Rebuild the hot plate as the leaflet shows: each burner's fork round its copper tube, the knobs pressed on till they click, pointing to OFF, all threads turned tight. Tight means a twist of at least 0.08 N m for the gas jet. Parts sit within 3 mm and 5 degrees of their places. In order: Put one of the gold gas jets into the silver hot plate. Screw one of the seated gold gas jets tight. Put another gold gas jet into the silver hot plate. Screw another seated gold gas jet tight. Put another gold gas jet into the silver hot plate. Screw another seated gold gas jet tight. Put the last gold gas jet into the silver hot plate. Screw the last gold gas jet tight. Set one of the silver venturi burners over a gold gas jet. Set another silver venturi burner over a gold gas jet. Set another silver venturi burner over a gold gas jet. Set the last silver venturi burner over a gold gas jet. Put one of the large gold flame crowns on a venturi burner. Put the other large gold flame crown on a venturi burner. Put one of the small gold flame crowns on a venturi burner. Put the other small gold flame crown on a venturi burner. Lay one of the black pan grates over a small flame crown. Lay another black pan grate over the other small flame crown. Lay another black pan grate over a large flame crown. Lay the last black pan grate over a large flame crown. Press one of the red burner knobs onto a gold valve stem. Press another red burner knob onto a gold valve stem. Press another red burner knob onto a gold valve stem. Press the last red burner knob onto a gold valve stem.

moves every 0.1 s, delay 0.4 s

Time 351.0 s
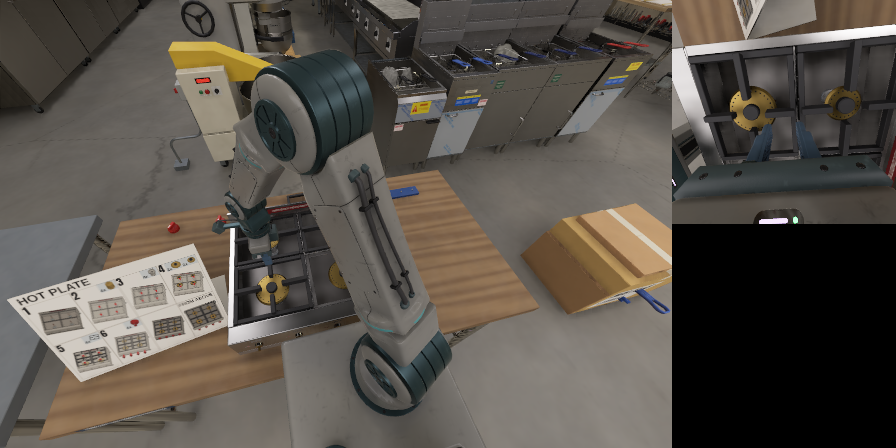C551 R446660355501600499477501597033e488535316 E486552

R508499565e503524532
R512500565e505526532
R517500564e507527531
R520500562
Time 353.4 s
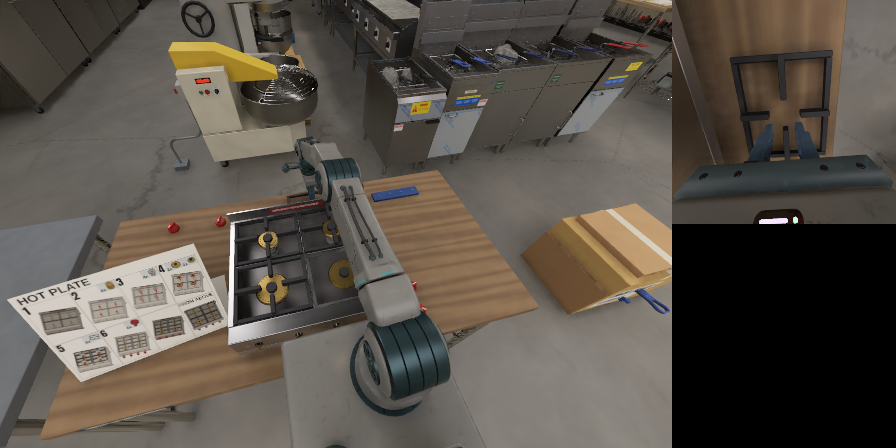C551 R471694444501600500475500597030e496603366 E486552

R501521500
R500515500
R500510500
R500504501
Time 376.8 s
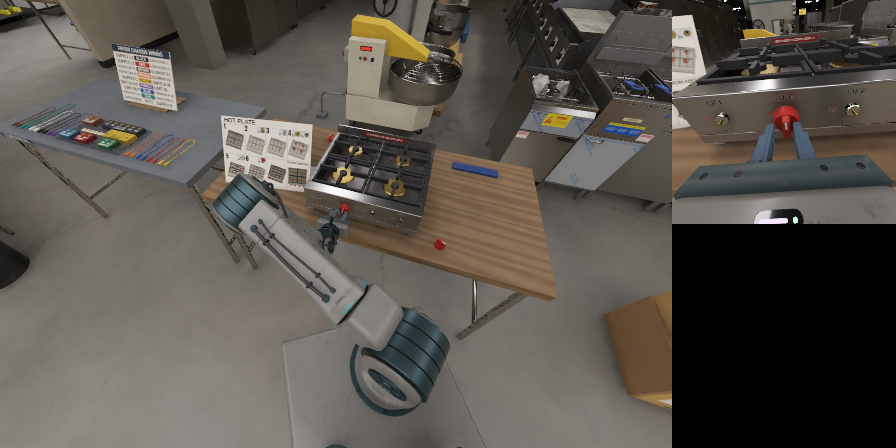C551 R502686413531531590595498468026e452590334 E486552

R494500485
hold
hold
hold
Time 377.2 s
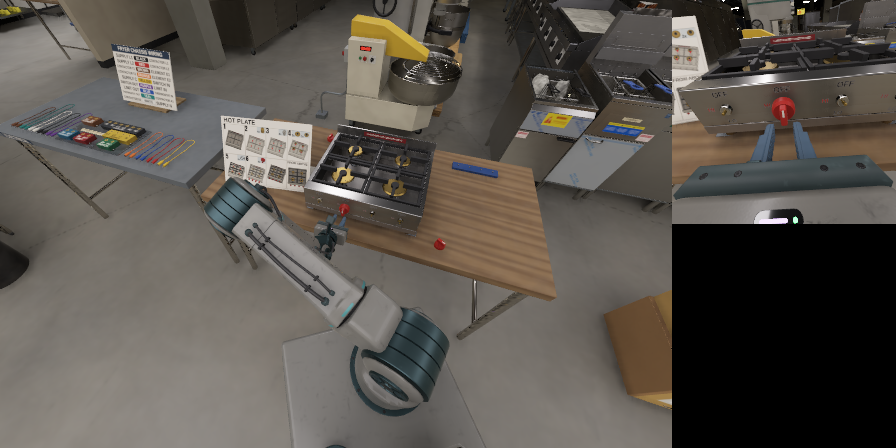C551 R499686405532531590594498467026e450589331 E486552

R523495497494511511500
R547490494489522521500
R563486492487529527500
R562487491487529528500
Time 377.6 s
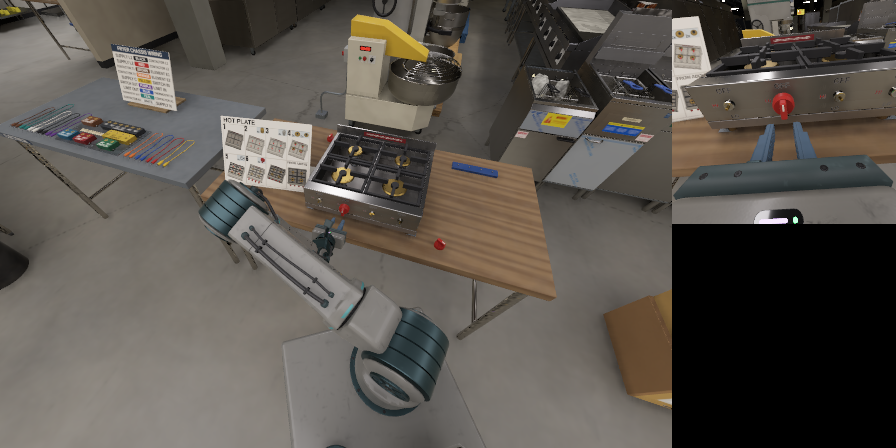C551 R499686403532531590594498467026e448589329 E486552

R558486491489529528500
R558485491490529528500
R557485492492529527500
R556485492493529527500
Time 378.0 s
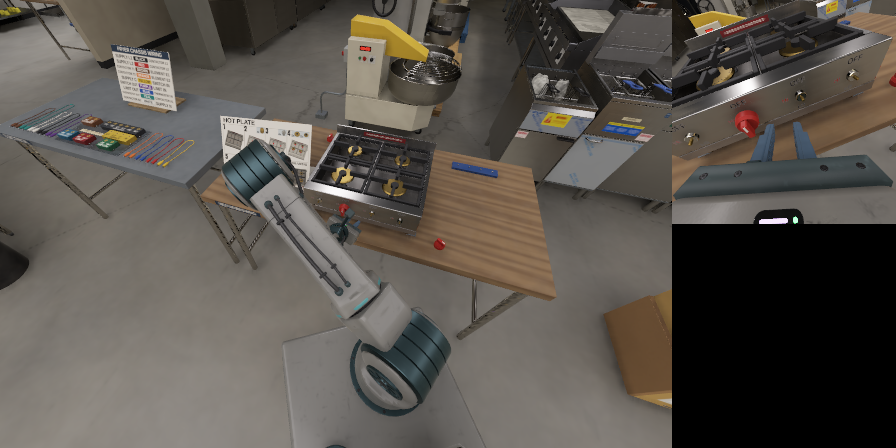C551 R519682400545556569574519436026e469567338 E486552

R555485493494528526500
R555484493495528526497
R554485494497528525497
R554486494498528525500
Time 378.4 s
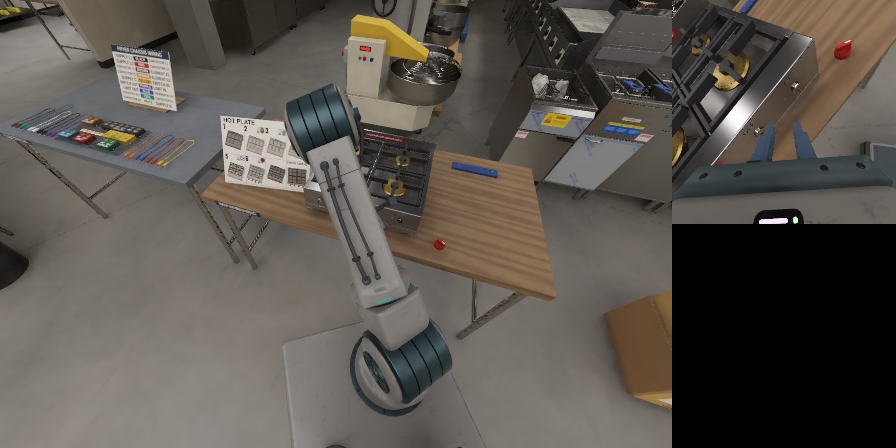C551 R542676396542580543532531411026e496550340 E486552

R553487494498527524500
R553488495498526524500
R551491495499525523500
R551494496500525522500
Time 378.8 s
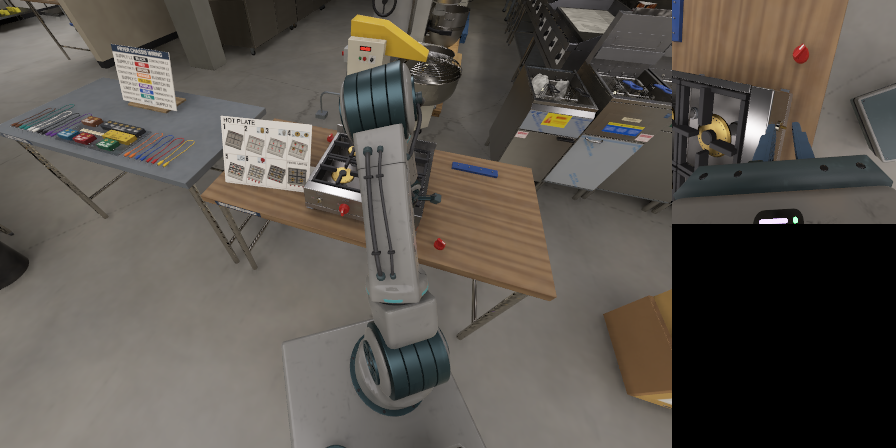C551 R564671393525593526484530406023e514545340 E486552

R550501497501525521500
R545510498501524520500
R532531499501519516500
R518549500501513512500
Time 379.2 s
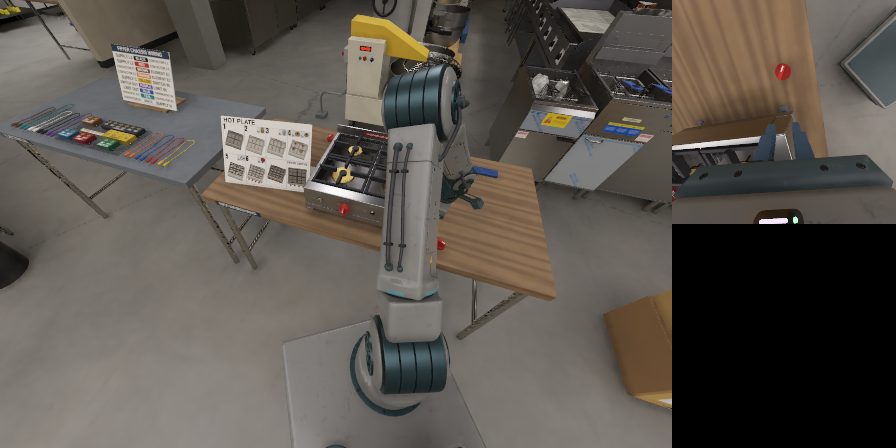C551 R585667391502598520444517419023e531548344 E486552

R506558500501508507500
R501553500501505504500
R499533500
hold
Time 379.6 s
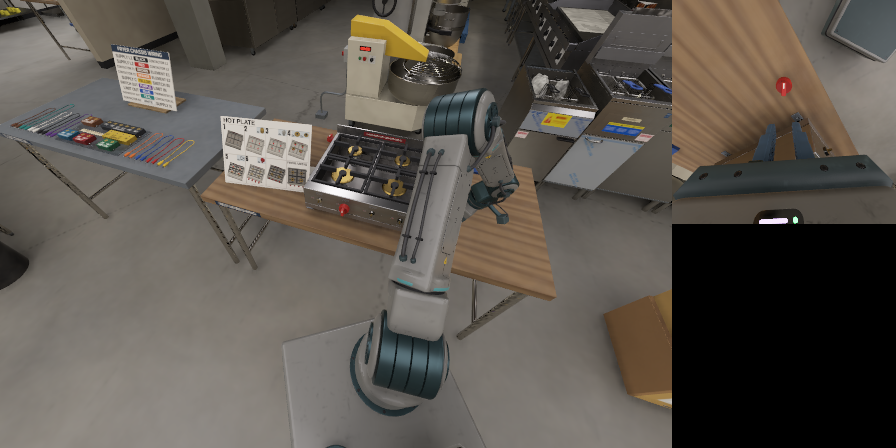C551 R599678390485596523422502438023e549561350 E486552

hold
R499499500
hold
hold
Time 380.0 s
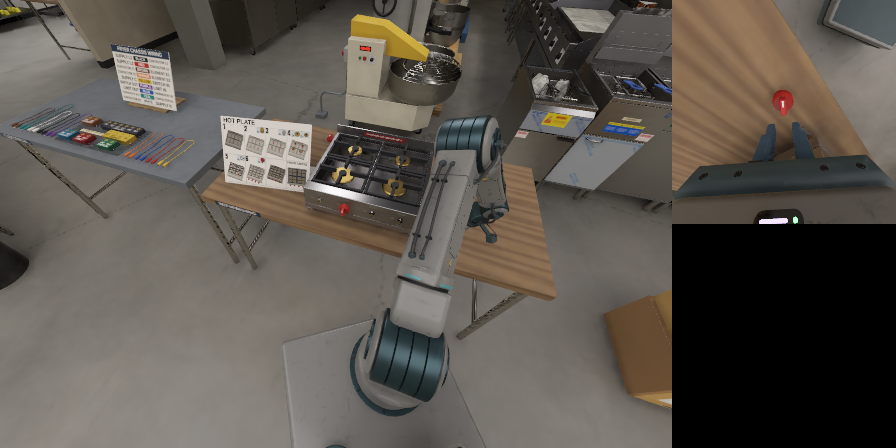C551 R599692390482595524419500442023e555570353 E486552

hold
hold
hold
R500510499500501500500
